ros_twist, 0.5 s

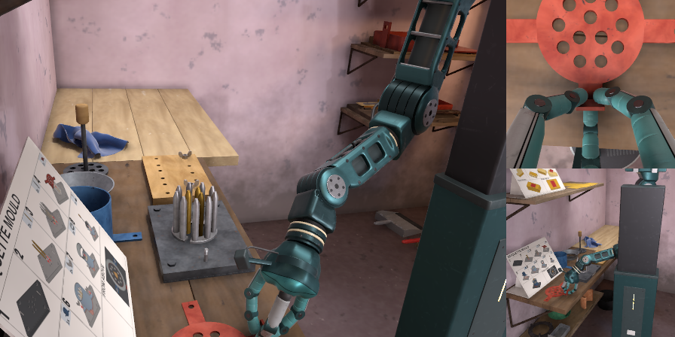R -70 430 25, 4 32 -95, 81 -56 -16, 11, tips 0 -13 153, 11 6 153, -13 8 153. Base. Camera -545 740 539, 80 -45 -39, -46 -89 8

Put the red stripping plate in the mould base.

twist: {linear: {x: 0.000, y: 0.000, z: -0.006}, angular: {x: 0.00, y: 0.00, z: 0.00}}
gripper: {position: 0.000}
thumb: {thumb_x: 0.000, thumb_y: 0.034, thumb_z: -0.019}
index: {index_x: -0.041, index_y: -0.023, index_z: -0.028}
middle: {middle_x: 0.041, middle_y: -0.023, middle_z: -0.029}
cmd_vel: {linear: {x: 0.000, y: 0.000}, angular: {z: 0.000}}
